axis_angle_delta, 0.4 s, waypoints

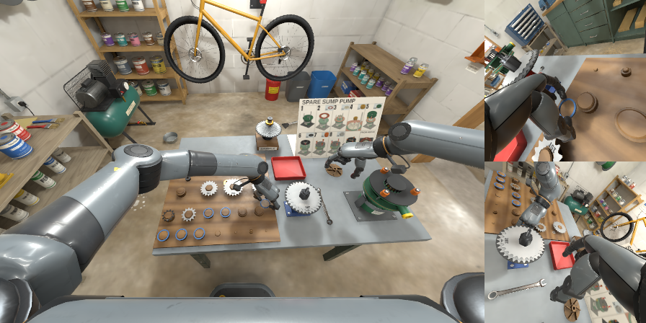R 504 -357 208, 0 -1 -100, 61 80 -1, 50, tips 16 1 124, 28 91 125, 6 44 75, -13 40 66. L 462 -102 22, 1 1 -100, 47 88 1, 22, tips 17 -20 108, 26 -72 109, 6 -44 65, -13 -41 58. Base. Head 0 50. Camera 127 -1 707, 64 0 -77, 0 -100 0

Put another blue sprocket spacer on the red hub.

right position: 0.0 0.0 0.0; gripper: 5.0; thumb: 0.0 0.1 0.0; index: 0.0 0.0 0.0; middle: 0.0 0.0 0.0; ring: 0.0 0.0 0.0
left position: 0.0 0.5 4.1; rotation: -0.15 -0.02 0.99 3.5; gripper: 0.7; thumb: 0.1 -0.7 -0.2; index: -0.1 0.6 -0.1; middle: 0.0 -0.1 -0.1; ring: 0.0 0.0 0.0
base: 0.0 0.0 0.0
head: -0.1 0.0
